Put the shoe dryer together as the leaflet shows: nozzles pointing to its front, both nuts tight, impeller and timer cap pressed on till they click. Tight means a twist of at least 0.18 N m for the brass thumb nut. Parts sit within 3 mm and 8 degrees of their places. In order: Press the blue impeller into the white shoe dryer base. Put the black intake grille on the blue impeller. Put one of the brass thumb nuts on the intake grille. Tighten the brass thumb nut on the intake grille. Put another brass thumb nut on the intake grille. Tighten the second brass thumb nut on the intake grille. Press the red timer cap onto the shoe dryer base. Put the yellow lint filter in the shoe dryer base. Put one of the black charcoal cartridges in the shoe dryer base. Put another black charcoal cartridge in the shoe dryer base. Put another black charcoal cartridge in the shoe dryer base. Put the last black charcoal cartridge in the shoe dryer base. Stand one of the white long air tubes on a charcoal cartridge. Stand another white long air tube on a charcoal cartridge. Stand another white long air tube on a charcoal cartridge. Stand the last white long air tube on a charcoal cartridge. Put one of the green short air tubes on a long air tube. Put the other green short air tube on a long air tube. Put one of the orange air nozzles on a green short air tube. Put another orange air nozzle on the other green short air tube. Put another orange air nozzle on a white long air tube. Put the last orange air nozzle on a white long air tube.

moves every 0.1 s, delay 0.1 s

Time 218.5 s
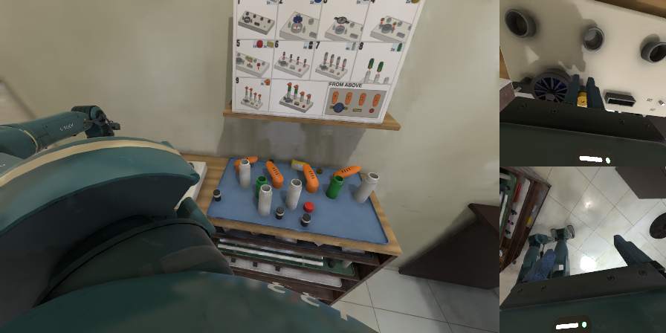C541 R608571202500600500566500425110e595538131 L383612371501600500597499478015e393542298 E549541

L500499500500555500500e500502500
L500500500500556499500
L500501500500555499500
L500500500500555500500e500501499
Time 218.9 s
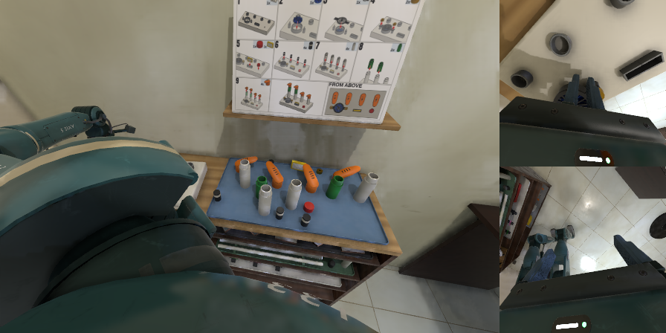C541 R608571202500600500566500425110e595538131 L383612371501600500552500415015e394543298 E549541

L500500500501555500500
L500500500500555499500
L500500500500555499500e500503501
L500500500500556500500
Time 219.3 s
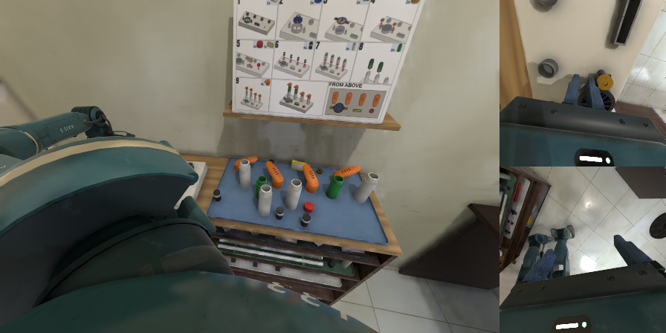C541 R608571202500600500566500425110e595538131 L383612371501600500466501406015e394543298 E549541

L500500499500552500500
L500500500500533500500
L500500500500513500500
hold
